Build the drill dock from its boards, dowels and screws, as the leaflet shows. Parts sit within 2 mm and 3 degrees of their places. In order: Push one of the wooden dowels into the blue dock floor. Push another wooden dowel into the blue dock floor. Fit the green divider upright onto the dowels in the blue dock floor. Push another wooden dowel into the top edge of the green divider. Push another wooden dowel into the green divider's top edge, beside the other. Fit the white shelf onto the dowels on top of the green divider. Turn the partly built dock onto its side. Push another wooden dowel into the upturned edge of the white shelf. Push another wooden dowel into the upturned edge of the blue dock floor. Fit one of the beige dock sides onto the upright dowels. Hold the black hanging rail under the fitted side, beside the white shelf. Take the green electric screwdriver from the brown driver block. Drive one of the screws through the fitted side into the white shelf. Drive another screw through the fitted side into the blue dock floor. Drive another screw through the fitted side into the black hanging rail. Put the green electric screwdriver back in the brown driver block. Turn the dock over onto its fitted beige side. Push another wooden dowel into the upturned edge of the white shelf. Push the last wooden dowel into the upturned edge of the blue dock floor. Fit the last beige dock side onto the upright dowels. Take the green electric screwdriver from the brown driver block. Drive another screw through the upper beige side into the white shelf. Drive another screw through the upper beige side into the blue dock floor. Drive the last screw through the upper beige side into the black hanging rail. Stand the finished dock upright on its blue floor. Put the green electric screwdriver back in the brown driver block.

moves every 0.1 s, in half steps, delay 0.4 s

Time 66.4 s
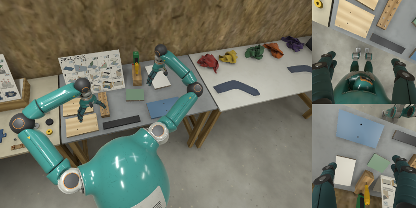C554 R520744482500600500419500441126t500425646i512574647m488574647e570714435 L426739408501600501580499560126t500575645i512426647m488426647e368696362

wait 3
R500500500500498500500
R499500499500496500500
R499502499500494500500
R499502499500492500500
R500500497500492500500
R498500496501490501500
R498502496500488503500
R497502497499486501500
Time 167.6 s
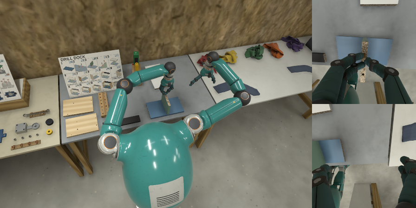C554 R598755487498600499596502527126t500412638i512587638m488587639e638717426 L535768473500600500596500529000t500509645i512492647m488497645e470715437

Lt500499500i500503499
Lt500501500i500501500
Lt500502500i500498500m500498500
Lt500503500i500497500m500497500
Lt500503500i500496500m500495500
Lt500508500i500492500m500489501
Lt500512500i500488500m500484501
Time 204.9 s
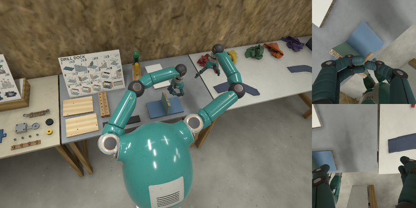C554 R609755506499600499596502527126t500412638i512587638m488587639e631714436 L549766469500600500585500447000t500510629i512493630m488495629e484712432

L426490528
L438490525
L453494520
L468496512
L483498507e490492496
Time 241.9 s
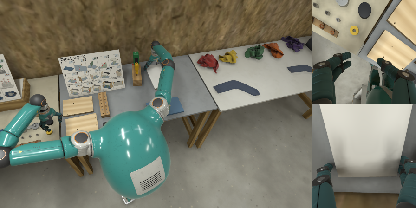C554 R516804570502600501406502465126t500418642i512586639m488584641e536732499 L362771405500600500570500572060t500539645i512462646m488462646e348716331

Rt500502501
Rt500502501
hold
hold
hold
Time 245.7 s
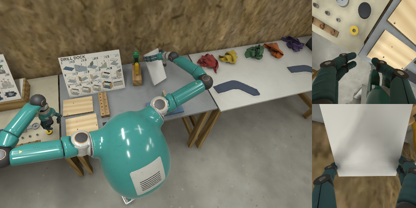C554 R511755554440549563428500431126t500430647i512581641m488581642e590722458 L362771405500600500570500572035t500527645i512474646m488474646e348716331

R524486500514474523500e501550501
R527482503517472526500e495546506
R527478506514474526500e488536519
R527480508511478523500e486516525
R523482502508482518500e490502518
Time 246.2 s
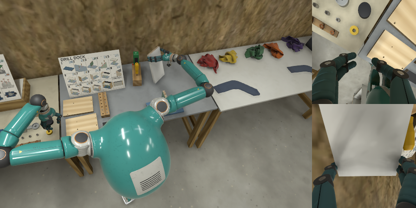C554 R515750552420527554444499417126t500430647i512581641m488581642e594734453 L362771405500600500570500572035t500527645i512474646m488474646e348716331

R515478489504486514500e496494507
R502470464495490512500e512482481
R491466438489494509500e525480458
R484458419482494508500e528474442 Le500500500
R484450413479492508500e525470439
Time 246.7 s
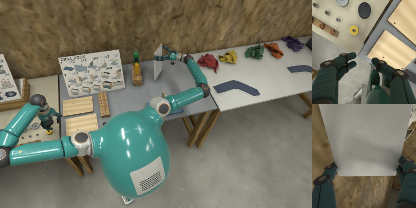C554 R522744553407503537463499407126t500430647i512581641m488581642e592742457 L362771405500600500570500572035t500527645i512474646m488474646e348716331

R480448415471492509500
R476444419467492510500 L501498501
R472450426464492511500 L507492507500504500500
R467458435462492512500 L518486516500508500500
R459470447460492512500 L531478525500512500500
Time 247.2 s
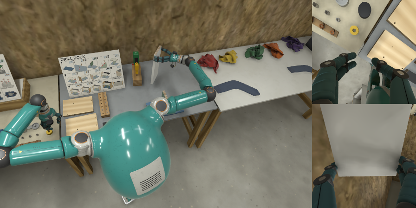C554 R519734534405501531470482406126t500430647i512581641m488581642e597736446 L362771405500600500570500572035t500527645i512474646m488474646e348716331

R451480456460494512500e501486490 L542470535500516500500
R441492461461494511500e499488501 L551460545500520500500
R434502463459492509500e495486514 L559454551500524500500
R425514467459492509500e492488527 L564452555500526500500
R416522471461494508500 L565450556500526500500
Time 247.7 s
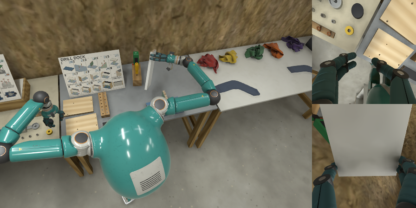C554 R509723516403501524479447418126t500430647i512581641m488581642e600729434 L368767409500600500575500567035t500527645i512474646m488474646e347716336

R411530471462494506500 L564450555500526500500
R409536472465492506500 L564452555500524500500
R411540474468492506500 L564452555499524499500e523470591
R412542478469492505500 L562452553501524499500e530472586
R420542479473494503500 L558456549501524499500e533476578
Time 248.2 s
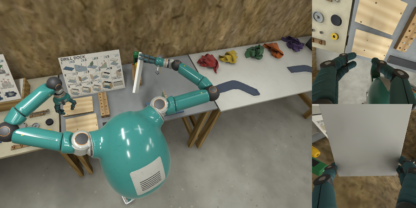C554 R489726506402501518488420441126t500430647i512581641m488581642e598726439 L385754423499600500588500548035t500527645i512474646m488474646e344713360

R425540481477494501500i500467509m500456509 L553460545500522500500e536472567
R431536481480494501500 L549462541500520500500e540462552
R440532484483494501500 L545466537501518499500e538466542
R445530486483494501500 L542468535501516499500e535474539
R441532488483496501500e428444559 L542470535500516500500e539468535
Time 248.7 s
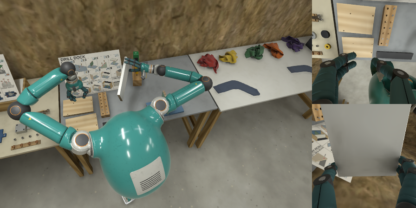C554 R465737500401501511495407465126t500430647i512581641m488581642e591726458 L402741437500600500596500526035t500527645i512474646m488474646e351706385

R428542487480496501500e410458570 L543468539500518500500e546466536
R418550483477494501500e399482574 L542474537503516500500e540478536
R416550483479494500500e400506569 L530496527503510500500e524494527
R417550482479494500500e407524559 L516518512500506500500e508504515
R427542483482496500500 L506528503
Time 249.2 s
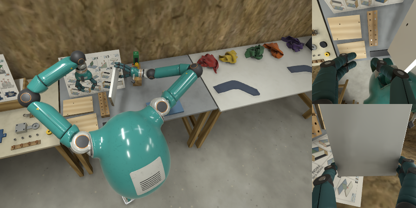C554 R448747496400502505497402478126t500430647i512581641m488581642e575716475 L414732448500600499600500510035t500527645i512474646m488474646e362697397

R440536486484496499500 L501526501
R456524490489496501500 L500514500
R471516493492498500500i500468508
hold
R499498499
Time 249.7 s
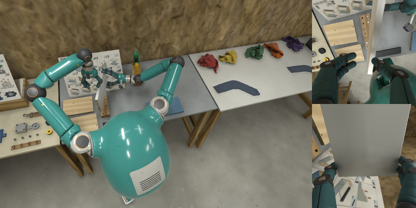C554 R426761491400502500498400495126t500430647i512581641m488581642e549717493 L420734452500600500600500502035t500527645i512474646m488474646e367695404

hold
hold
R500498500496500502500 L500514500501502499500
L503532500
L503548500501502499500
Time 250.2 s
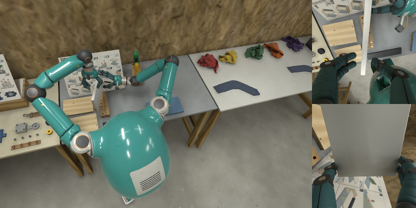C554 R421764490400502498498400499126t500429647i512581641m488581642e541719496 L420735452500600500600500502035t500527645i512474646m488474646e367696404

L501556501
L500562500
R500498500496500499500 L500562500
L500560500e489524503
L501558499e492520503
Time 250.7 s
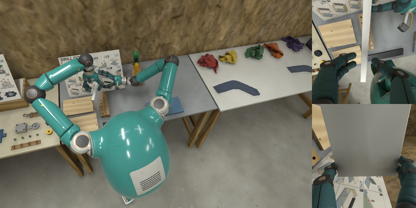C554 R421764490400501498499400500126t500429647i512581641m488581642e541719496 L420743453501600501600499501035t500527645i512474646m488474646e365699404

L500548500
L500536500
L501520499
hold
Ri500469508m500455509
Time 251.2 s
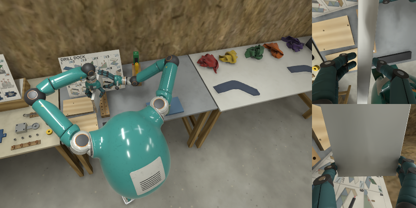C554 R421764490400502498498400500126t500429647i512581641m488581642e541719496 L420760453501600501600499501035t500527645i512474646m488474646e362706405

hold
Lt500497500i500504500m500503500
Lt500496500i500505500m500504500
Lt500496500m500504500
Lt500496500i500505500m500504500
Lt500496500i500505500m500504500
Lt500496500i500505500m500504500
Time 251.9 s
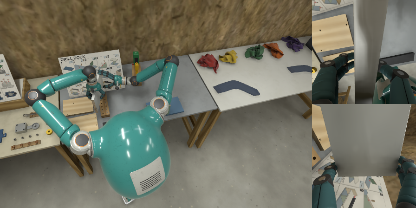C554 R421764490400502498498400500126t500429647i512581641m488581642e541719496 L420763453501600501600499501034t500526645i512475646m488475646e361708406

Lt500496500i500505500m500504500
Lt500496500i500505500m500504500
Lt500496500i500505500m500504500
Lt500496500i500505500m500504500
Lt500501500i500500499m500504500
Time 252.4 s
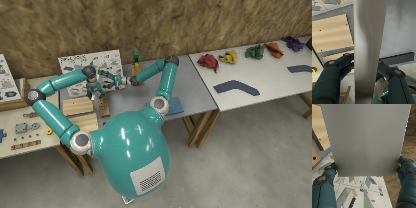C554 R421764490400502498498400500126t500429647i512581641m488581642e541719496 L420763453501600501600499501021t500520645i512482646m488481646e361708406

Li500500499m500504500
Lt500491497i500508497m500505498
Ri500470508m500454509 Lt500473487i500521491m500517492
Lt500460474i500532483m500528484
Lt500459469i500535480m500532481
Lt500460470
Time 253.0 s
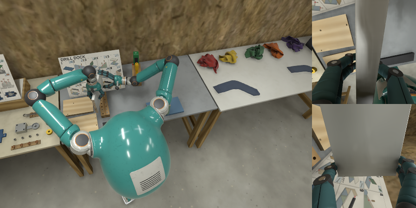C554 R421764490400502498498400500126t500429647i512581641m488581642e541719496 L420763453501600501600499501015t500518646i512486646m488487647e361708406

hold
Lt500461471
R500500500499500501500 Li500535479
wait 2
R501500499500500500500t500539504i500478507m500466509
Rt500513503i500493503m500489504
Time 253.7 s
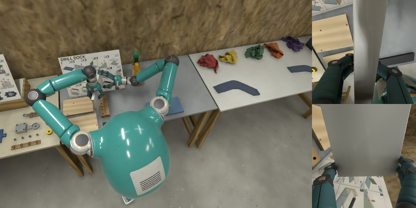C554 R421764490400502498498400500126t500429647i512581641m488581642e541719496 L420763453500600501600500501009t500513644i512488646m488488646e361708406

Rt500499500i500501500m500501500
Rt500498500i500502498m500502498
Rt500498500i500503498m500503498
Rt500498499i500505497m500504497
Rt500485490i500511494m500509494
Rt500482487i500508495m500506496
Rt500483487i500503498m500502499
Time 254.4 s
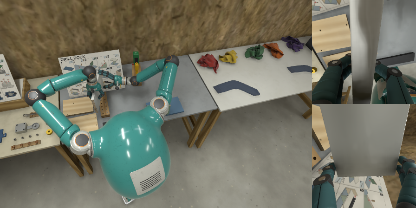C554 R421764490400502498498400500126t500425646i512583640m488582641e541719496 L420763453500600501600500501009t500513644i512487646m488487646e361708406

Rt500493494i500498501
Rt500500501i500497502m500499501
Rt500504504
hold
hold
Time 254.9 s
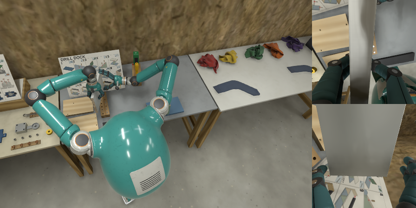C554 R421764490400502498498400500126t500407633i512591635m488589637e541719496 L420763453501600500600499501009t500513644i512487646m488487646e361709406

R506500500
R518500500
R531500501
R543498500 Lt500462473i500536478
R545500500
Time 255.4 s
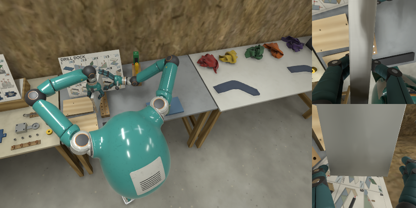C554 R421764490400502498498400500126t500410636i512589637m488588637e541719496 L420763453501600500600499501009t500513644i512487646m488487646e361709406

R528500498
R508500500
hold
hold
hold
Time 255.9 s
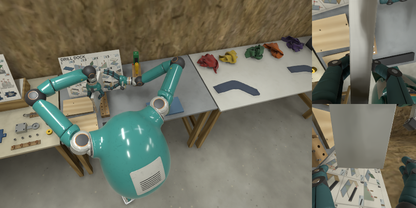C554 R431764490400502498498400500126t500410636i512589637m488588637e550720493 L420763453501600500600499501009t500513644i512487646m488487646e361709406

Re506508500
Re514522499
Re520530499
Re521536497
Re518536498
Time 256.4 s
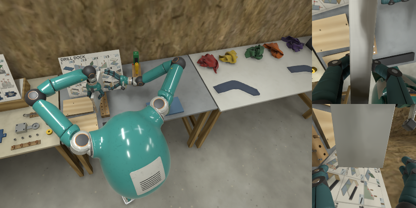C554 R431763490400502498498400500126t500410636i512589637m488588637e551720493 L420763453501600500600499501009t500513644i512487646m488487646e361709406

Re517532499 Li500537477m500532481
Re515526498
Re514530496 Le499500499
Re514534496
R500498500e514530496 Le500494497
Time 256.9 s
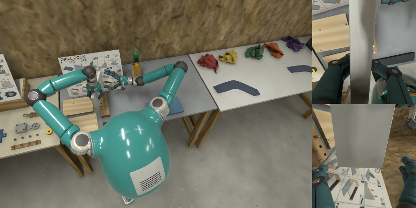C554 R431763490400502498498400501126t500410636i512589637m488588637e556728492 L420763453501600500600499501009t500513644i512487646m488488646e361709406

Re512536495
Re512532495
R500504497500498500500e510538495
Re511540494
Re508534494
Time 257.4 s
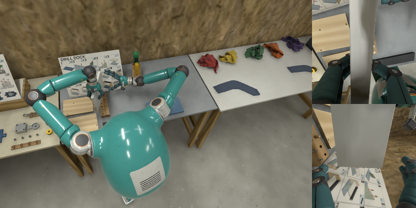C554 R431763490400501498499400500126t500410636i512589637m488588637e560736491 L420763453501600500600499501009t500513644i512487646m488488645e361709406

Re508536494 L500498500
Re507542493
Re505542491
Re505536491
R503498497t500508505i500494505m500493505e508546488 L493494499
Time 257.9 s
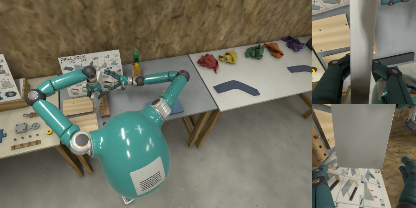C554 R431764490400501498499400500126t500410636i512589637m488588637e563746490 L420763453501600500600499501009t500513644i512487646m488488645e361708406

R512490495503498503500t500512508i500489508m500489508e516574474 L476486497i500537475
R510476495506494505500t500512508i500489508m500489508e505592470 L456474498
R489458498512492508500t500510505i500487506m500487505e477578487 L439460496
R467450492517488508500t500510503i500486504m500485503e454542510 L430458494
R461464489520486499500t500508501i500487502m500487501e450502525 L435462495
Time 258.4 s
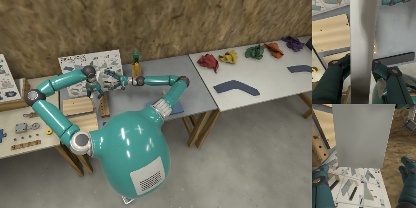C554 R432763490400501497499400500126t500414638i512587639m488586639e564757487 L419763453501600500600499501009t500513644i512487646m488488645e361708406

R467482489519488490500i500488500m500488500e459482528 L449470497
R475494489516488488500t500503500i500489500m500488500e469480523 L464478498
R484500488515488486500t500505500i500489500m500488500e474484517 L477484498
R491506484515486486500t500510500i500488500m500488500e480488514 L490492499
R493510481518484486500t500511500i500490500m500495500e480488514
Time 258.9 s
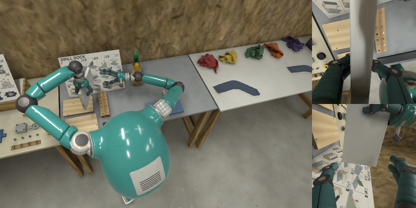C554 R426754488401500488502401486119t500430646i512566647m488565647e558771486 L402753452501600500600499501009t500513644i512487646m488488645e355707396

R494508476522480485500t500510500i500496500m500495500e474486514
R497504476522480485500t500509500i500497500 L500496500
R499502483518484489500t500509500i500498500
R500502492514488491500t500507501i500491500m500491500
R500502494512490492500t500499500i500499500m500499500
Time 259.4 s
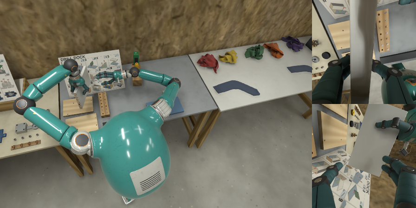C554 R422755483404516476492405470092t500441646i512550647m488550646e551767491 L398751451501600500600499501009t500513644i512487646m488488645e354707393

R500502497512492492500t500503500i500496500m500497500
R500502500514494494500t500501499i500503500m500504500
R499500504514496494500m500503500 Lt500462474i500538474
R497502506514496494500
R496500513518498492500
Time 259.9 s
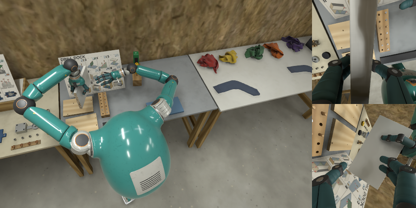C554 R422756479410529467488412455078t500449646i512545647m488544646e546764494 L398751451501600500600499501009t500513644i512487646m488488645e354707393

R494496522522500490500
R492490530528500490500
R491484535532500488500
R493482534530502487500
R499484528523502486500
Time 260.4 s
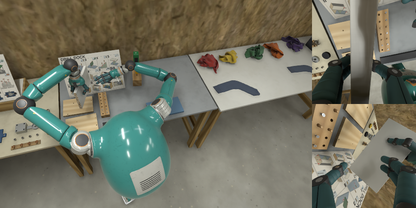C554 R421757482414540469484421441079t500451645i512547647m488547646e543759496 L398751451501600500600499501009t500513644i512488646m488488645e354707393

R508492521517500483500
R514496515515498481500
R521498516514498475500
R532496518517498469500
R543490517516496464500
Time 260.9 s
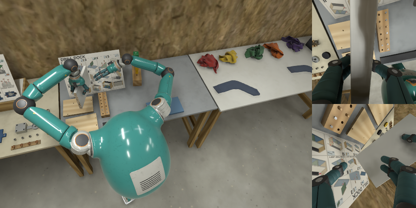C554 R420753490420557482475440424079t500451645i512547647m488547646e537750499 L398751451501600500600499501009t500513644i512488646m488488645e354707393

R553482515513496458500
R560476511512496454500e482438500
R568470508510498456500e488430495
R575464506509498454500e493436493
R581458505509498454500e491440489
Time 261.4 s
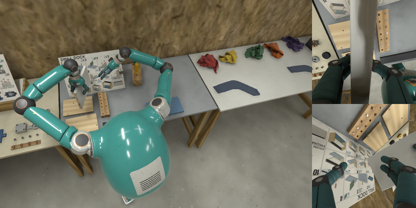C554 R429752495439579490464461416079t500451645i512547647m488547646e534739500 L398751451501600500600499501009t500513644i512488646m488488645e354707393

R580460504507500456500e499436486
R574460504505500461500e505436483
R562462502504500469500e508444483 L500494500503500500500
R547474502503502476500e506456484
R530484503503502484500e505470488 Lt500463475i500539473m500531482
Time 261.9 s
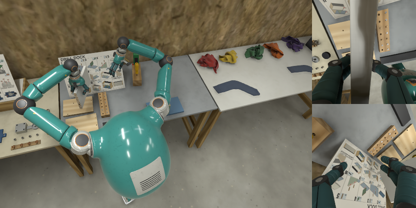C554 R450744497477597497454486412079t500451645i512547647m488547646e531722499 L398751451501600500600499501009t500513644i512488646m488488645e354707393

R513494501501500493500e500484494 L500498500
hold
hold
hold
hold
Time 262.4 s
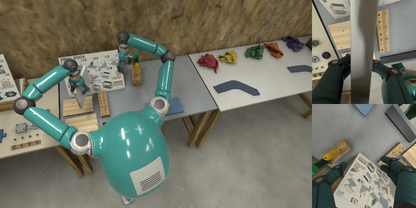C554 R464737498500600500452500412079t500451645i512547647m488547646e533709494 L398751451501600501600499501009t500514644i512488646m488488645e353707392

B498498501
B496496503
B493493506
B491491507
B489488509
B487486510
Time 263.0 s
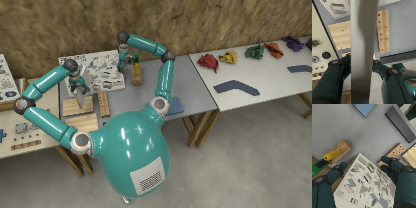C554 R464737498500600500452500412079t500451645i512547647m488547646e533708494 L398751451501600501600499501009t500514644i512488646m488488645e354707392

B484484512
B482482514
B481479516
B479477517
B477476518
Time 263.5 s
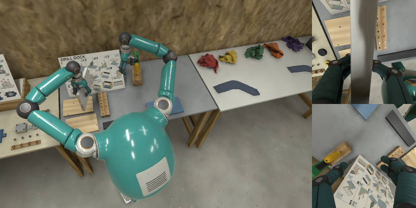C554 R467737496500600500455500411079t500451645i512547647m488547646e537708494 L403751447501600501600499504009t500514644i512488646m488488645e361707387

Li500539472 B475474520
B473472522
B472470523
B471468523
B469467524
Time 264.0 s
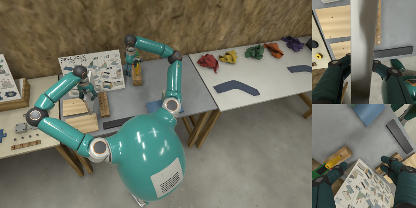C554 R476737491500600500460500408079t500451645i512547647m488547646e545708494 L415751439501600501599499510009t500514644i512488646m488488645e375707376

B468466526
B467464527
B465463528
B464462528
B464461529
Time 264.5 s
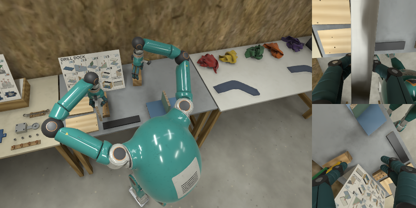C554 R488737486500600500468500405079t500451645i512547647m488547646e556708494 L431751428501600501598499519009t500514644i512488646m488488645e398707362

B464460530
B463460530
B462460530
B462459530
B462459531
